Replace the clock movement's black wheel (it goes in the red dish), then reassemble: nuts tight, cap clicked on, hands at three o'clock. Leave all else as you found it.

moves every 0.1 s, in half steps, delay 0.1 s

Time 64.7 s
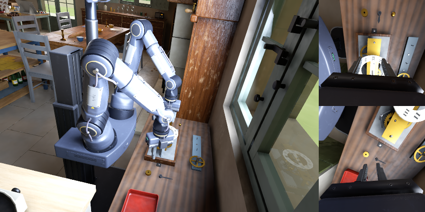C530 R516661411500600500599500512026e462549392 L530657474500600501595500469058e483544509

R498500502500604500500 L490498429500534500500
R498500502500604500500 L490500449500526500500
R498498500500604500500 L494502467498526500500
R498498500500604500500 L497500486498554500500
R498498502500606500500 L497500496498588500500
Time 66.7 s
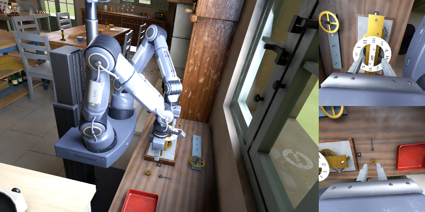C530 R516661411500600500482500402026e462547398 L529657464500600500402500518058e502551520

hold
L498500500
L498504502
L498512502
L498522500
L498528500
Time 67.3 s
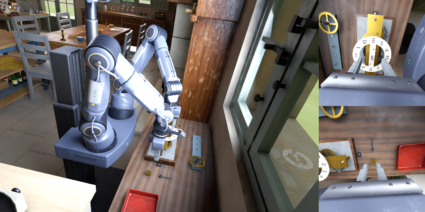C530 R516661411500600500482500402026e462547398 L529659464500600500402500518058e503551519

L498532500
L498536502
L498536502
L498534502
L498524500
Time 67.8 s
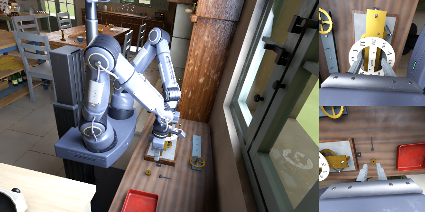C530 R516661411500600500482500402026e462547398 L529669464500600500402500518058e507554515

L498514500
L498506500
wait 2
L498498500500500500460
L498498500500500500460
L500498500500500500460
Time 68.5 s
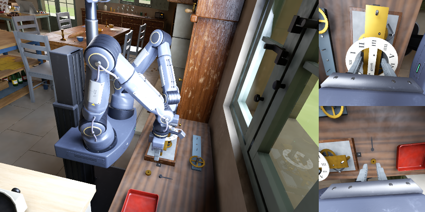C530 R516661411500600500482500402026e462547398 L529671464500600500402500518058e508555514

hold
L498500502500500500460
L498500502500500500490
R500498502 L498498502500500500490
L498494502500500500490
L498486502
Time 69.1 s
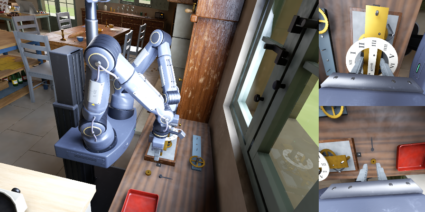C530 R516661411500600500482500402026e462547398 L529671464500600500402500518048e508555514

L498472500
L498462500
L500456500
L500454500
L500448500
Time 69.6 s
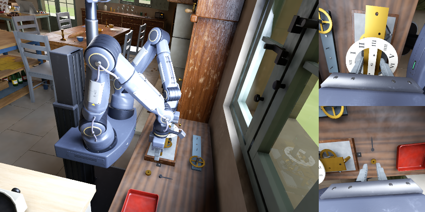C530 R516661411500600500482500402026e462547398 L529662464500600500402500518048e504552518

L498452502
L501458516500496500500
L504470534500488500500
L510480561500478500500
L515490587500470500500
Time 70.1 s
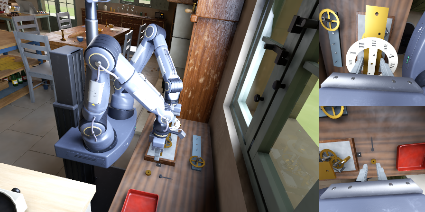C530 R516661411500600500482500402026e462547398 L530654469500600500401500512048e498549526

L515496601500466500500
L519498608500462500500
L518500606500462500500
L519500608502462500500
L516500605502462500500
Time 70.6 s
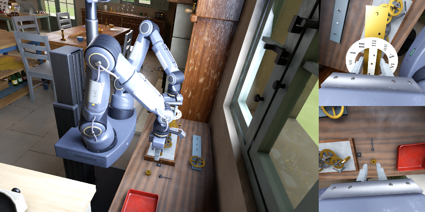C530 R516661411500600500482500402026e462547398 L535655498499600500403499477048e489547539

L516498595502462498500
L512498571500462500500
L507498546500464500500
L503496524502462500500
L500496512502462500500
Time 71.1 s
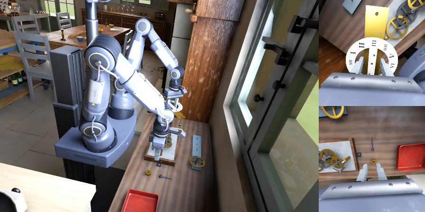C530 R516661411500600500482500402026e463547398 L538655514500600500414500449048e484547543

L499494506500464500500
R498500502 L501494506500464500500
R499500515 L501494506500462498500
R502500530 L499496506500462498500
R506500554 L499496506500464500500
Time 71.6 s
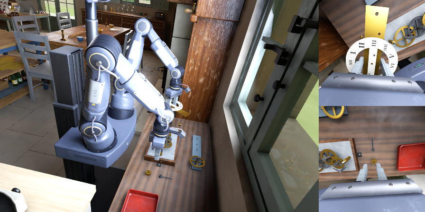C530 R517661413500600500482500402026e463547399 L538655516500600500437500423048e484547543

R512502575 L499496506500464500500
R515504591 L499496506500462500500
R514504595e540502551 L499494506500462500500
R514502593 L499494506500464500500
R513502587 L499494506500468500500
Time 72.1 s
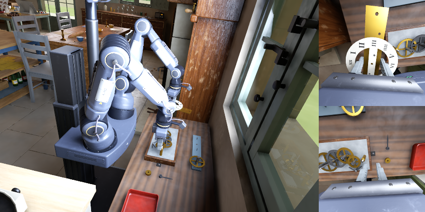C530 R520662433500600500483500402026e473547410 L538655517500600500466500406048e483547543

R509502566 L499496504500476500500
R506500542 L498494502500484500500
R502500520 L498494498500492500500
L498494498
hold
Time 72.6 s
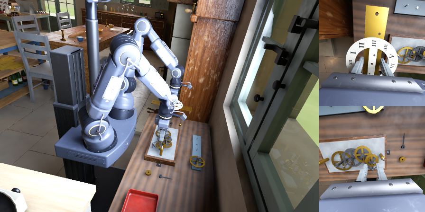C530 R522662446500600500482500402026e477548415 L538655518500600500482500402048e483547543

hold
hold
hold
R497498496
hold
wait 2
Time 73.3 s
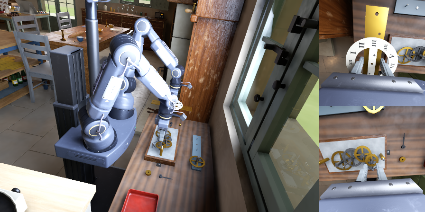C530 R522662445500600500482500402026e476548415 L538655518500600500482500402048e483547543

R498506498
R498512498
R498522498
R500530500
R500536500
R498534500
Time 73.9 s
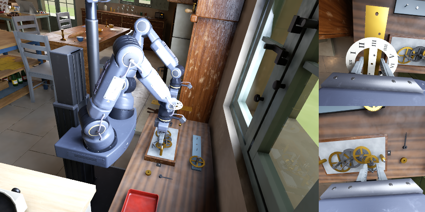C530 R522669445500600500482500402026e481550418 L538655518500600500482500402048e483547543

R498526498
R498518498
hold
R498502500
hold
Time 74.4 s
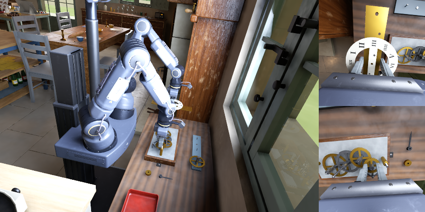C530 R522673445500600500482500402026e484551419 L538655518500600500482500402048e483547543

R498498500500500500474
hold
hold
hold
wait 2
R498496498
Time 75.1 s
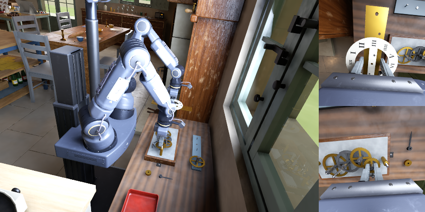C530 R522673446500600500482500402012e484551419 L538655518500600500482500402048e483547543

R498488498
R498472498
R498456500
R498446500
R498442498
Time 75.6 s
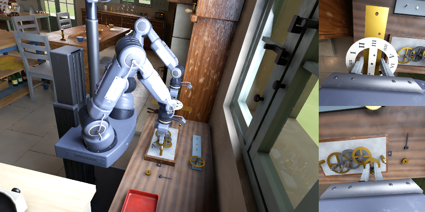C530 R522664446500600500482500402012e478548416 L538655518499600500482500402048e483547543

R500442498
R500442500
R513448502
R532462506
R559484511
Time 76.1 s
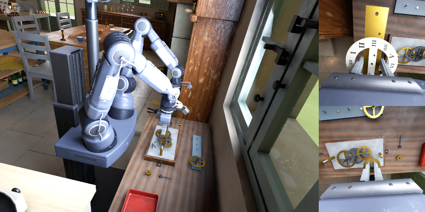C530 R525652446500600500482500402012e472546413 L538655518500600500482500402048e483547543

R585504516
R599520520
R606532520
R606540520
R605544518
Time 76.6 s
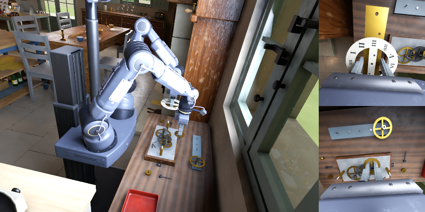C530 R551658451499600500483500402012e492556422 L539655518500600500482500402048e483547543

R601546517
R597546518
R584546514
R559540511
R534532506
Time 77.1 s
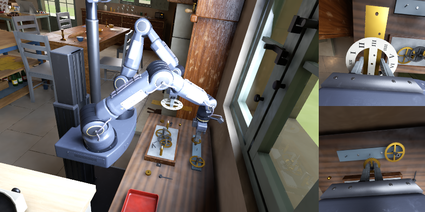C530 R574670456499600500483500402012e510573429 L539655518500600500482500402048e483547543

R513520502
R502512498
hold
R498500498
hold
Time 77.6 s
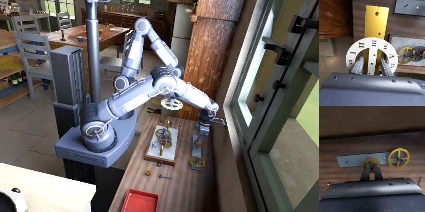C530 R575673456500600500483500402012e512576430 L538655519499600500482500402048e483547543

hold
R498500498
R498504498
R498508500
R498508500
R498508498
R498508498
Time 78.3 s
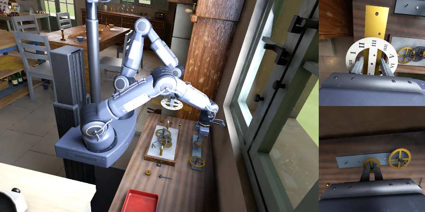C530 R575675456500600500483500402012e513577430 L539655519499600500482500402048e483547543

R498510498
R498510498
R498510498
R498510498
R498506500
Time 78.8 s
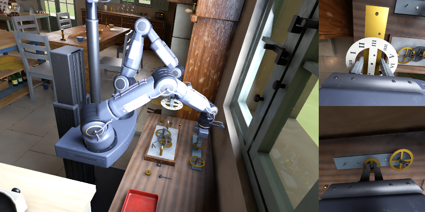C530 R575678456500600500483500402012e514578430 L538655519499600500482500402048e483547543

hold
hold
R498500498
R498500498500502500513
hold
R498498498
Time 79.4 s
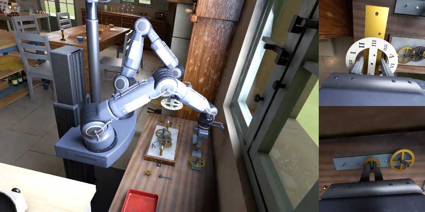C530 R575678456500600500482500402013e514578431 L538655519500600500482500402048e483547543

R498490498
R498476498
R494458499
R483448497
R460450495
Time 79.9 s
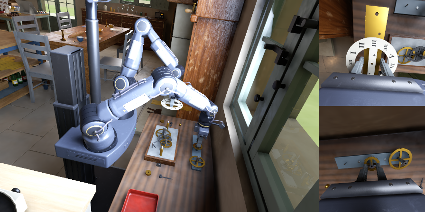C530 R574672456500600500482500402025e511574430 L539655519499600500482500402048e483547543

R434456494
R411468493
R398476491
R390480491
R390482491
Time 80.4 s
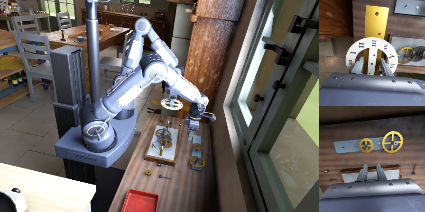C530 R555664454500600500482500402025e496559425 L538655519499600500482500402048e483547543

R395490492500500500500
R401496493
R423500492
R448500494
R473500497
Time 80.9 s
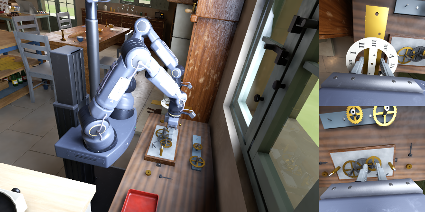C530 R531663452500600500482500402025e483550421 L538655518499600500482500402048e483547543

hold
hold
hold
R498506500
R498514500
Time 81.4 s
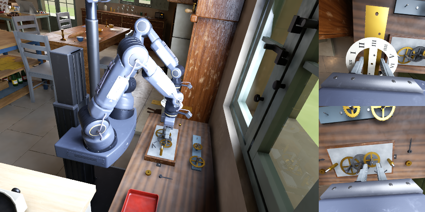C530 R530664453500600500482500402025e482550421 L538655518500600500482500402048e483547543

R500526498
R500532498
R498538498
R498536500
R498530498
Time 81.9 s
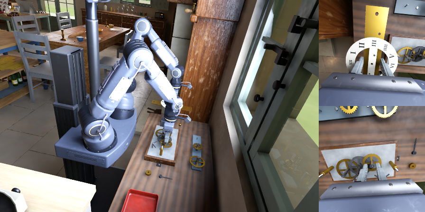C530 R530672452500600500482500402025e488553424 L538655518500600500482500402048e483547543

R498518498
R498508498
hold
hold
R498498500500500500475
hold
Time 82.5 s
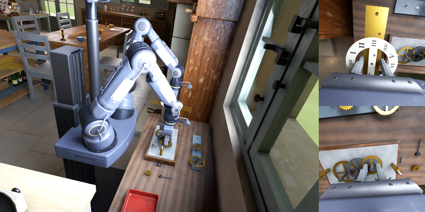C530 R530674452500600500482500402025e489554425 L538655518500600500482500402048e483547543

hold
hold
hold
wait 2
R498492498
R498482498
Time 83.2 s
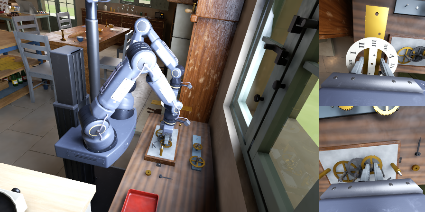C530 R530674452500600500482500402012e489554425 L539655518499600500482500402048e483547543

R498466498
R498456500
R498448500
R500446498
R500444498
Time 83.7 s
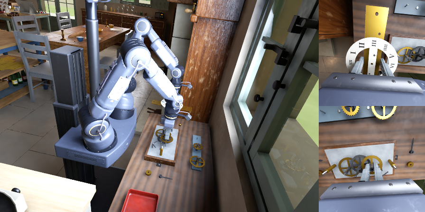C530 R530663452500600500482500402012e483550421 L538655518499600500482500402048e483547543

R500444500
R509454506
R525466515
R550482529
R571498539
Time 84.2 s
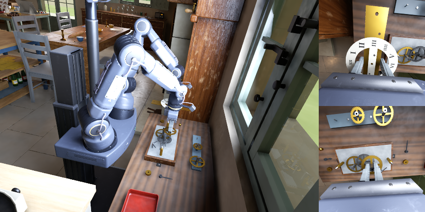C530 R537653457500600500482499402012e481550421 L538655518500600500482500402048e483547543

R584514547
R589522550
R587530548
R584536547
R587542548
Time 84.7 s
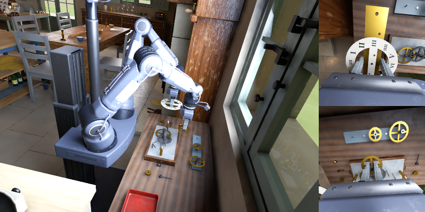C530 R560660470499600499482499402012e499563434 L539655519500600500482500402048e483547543

R584542547
R582540545
R575540541
R555536530
R532532518
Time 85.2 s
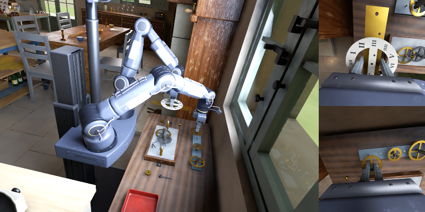C530 R578670479499600499482499402012e514583445 L539655519500600500482500402048e483547543

R516522507
R504516501
hold
hold
hold
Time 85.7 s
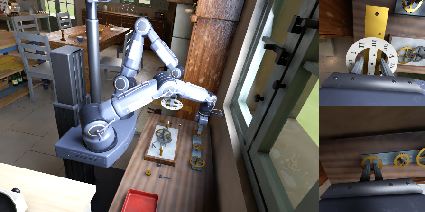C530 R580674481500600500482500402012e515587446 L538655519499600500482500402048e483547543

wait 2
R498500498
R497504496
R495508497
R497508496
R498508498
R498508498
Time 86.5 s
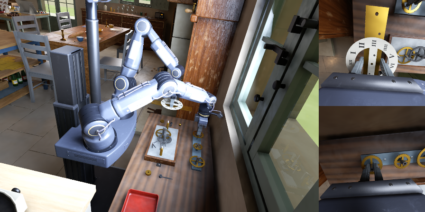C530 R580676480500600500482500402012e516588446 L538655519499600500482500402048e483547543

R498510498
R498510498
R498510498
R498508498
R498506498
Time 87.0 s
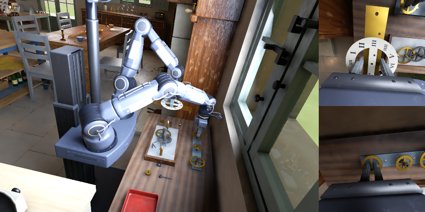C530 R580679480500600500482500402012e516589446 L539655519499600500482500402048e483547543

hold
hold
R498500498502500500513
R498498498
R498490498
R496476499
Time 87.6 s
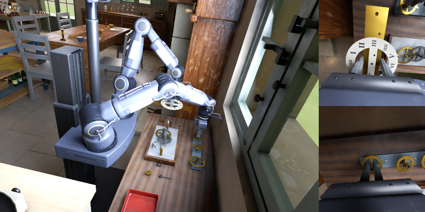C530 R580679480500600500482500402012e516589446 L539655519499600500482500402048e483547543

R493458497
R485446495
R465444488
R442448483
R420456475
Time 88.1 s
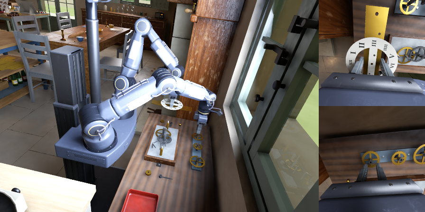C530 R575669479500600500482500402025e511577443 L539655519499600500482500402048e483547543

R407460471
R404464468
R400464468
R400470468
R400476468
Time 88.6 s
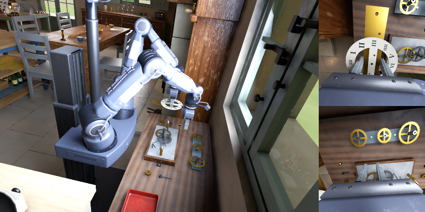C530 R549659471501600501482501402025e494558433 L538655519499600500482500402048e483547543

R404486468
R411496470
R428500477
R452500485
R474500493
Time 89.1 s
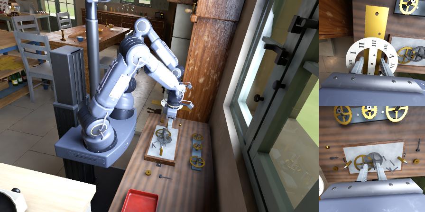C530 R529657464500600501481501402025e481550426 L538655518499600500482500402048e483547543

hold
R498500500500498500500
hold
R498498498
R498500498
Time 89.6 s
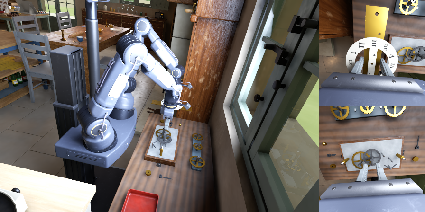C530 R529657464500600501482501402025e481549426 L539655518500600500482500402048e483547543

R498504498
R498514498
R498526498
R498536498
R498542498
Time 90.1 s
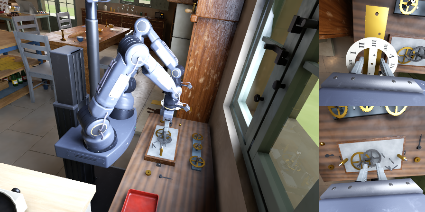C530 R529663464500600500482500402025e483551428 L538655518500600500482500402048e483547543

R498542498
R498542498
R498540500
R498532500
R500518498
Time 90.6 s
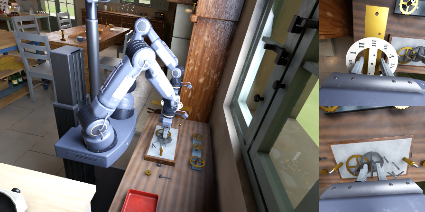C530 R529674464500600500482500402025e489555432 L539655519500600500482500402048e483547543

R500508498
R498502498
hold
R498498498500500500475
hold
hold
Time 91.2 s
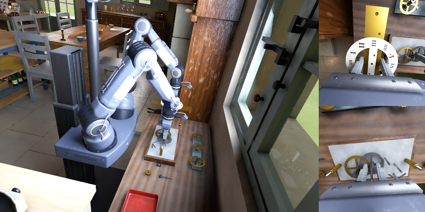C530 R529674464500600500482500402021e490555432 L538655519500600500482500402048e483547543

hold
hold
hold
R498496498
R498488498
R498478500
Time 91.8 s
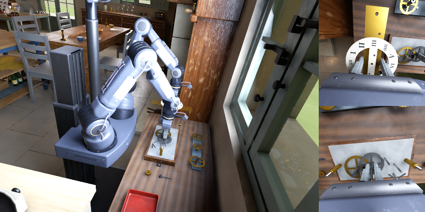C530 R529674464500600500482500402012e489555432 L539655519499600500482500402048e483547543

R498460500
R498446498
R498434498
R498432498
R498432498
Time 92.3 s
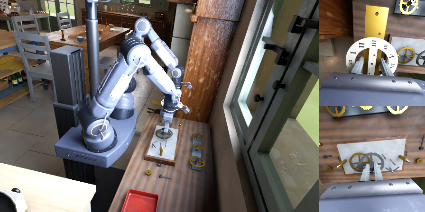C530 R529659464500600500482500402012e482550427 L538655519499600500482500402048e483547543

R498430498
R498432498
R497438494
R494450479
R488468458
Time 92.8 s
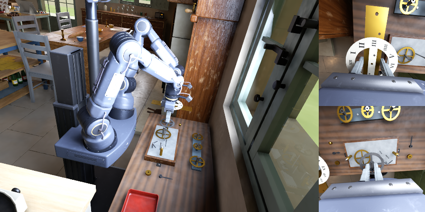C530 R528644462500600500482500402012e474546421 L538655519499600500482500402048e483547543

R480494428
R474512407
R472524395
R469528390
R469528392
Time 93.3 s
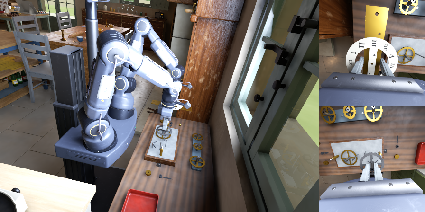C530 R522648437500600501482501402012e465545408 L538655518499600500482500402048e483547543

R469528390
R471526393
R471528393
R471528393
R471528393
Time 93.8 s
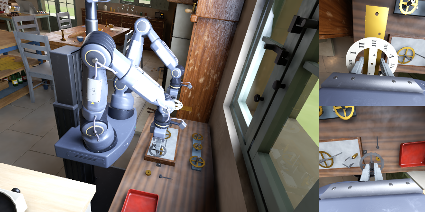C530 R515655412500600501482501402012e457545398 L538655518500600500482500402048e483547543

R469530394
R469530394
R469530394
R471530392
R471530393
